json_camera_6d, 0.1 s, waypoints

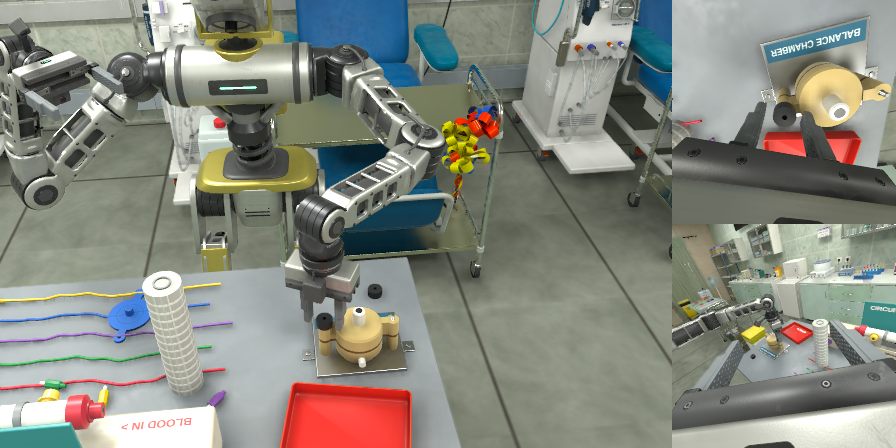R -414 -207 1047, 77 48 -42, -63 47 -62, 110. L -20 157 1064, 1 79 61, 94 20 -28, 45. Camera 867, -2 -79 -61
{"right": {"position": [-0.414, -0.207, 1.047], "rotation": [0.096, -0.741, -0.665, -0.631, 0.471, -0.616], "gripper": 0.110}, "left": {"position": [-0.020, 0.157, 1.064], "rotation": [0.346, -0.578, 0.739, 0.938, 0.201, -0.282], "gripper": 0.045}}

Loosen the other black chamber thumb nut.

{"right": {"position": [-0.414, -0.207, 1.047], "rotation": [0.096, -0.741, -0.665, -0.631, 0.472, -0.616], "gripper": 0.110}, "left": {"position": [-0.019, 0.159, 1.065], "rotation": [0.386, -0.568, 0.726, 0.922, 0.226, -0.314], "gripper": 0.005}}
